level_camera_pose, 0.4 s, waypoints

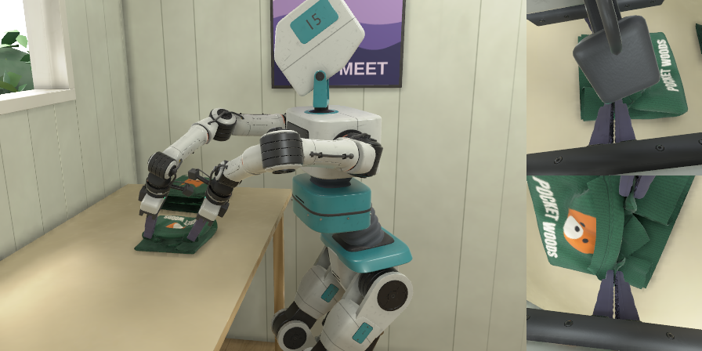R -353 538 1435, -29 88 38, -17 34 -92, 4. L -218 539 1409, -47 80 38, 17 -34 93, 4. Base. Camera 1379, -1 25 97, 100 2 0
R412635609471588538483534408004 L446635602453580538517466593004 B500500500

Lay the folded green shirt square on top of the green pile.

R412634609471589536483532407013 L446634602453581536517469593019
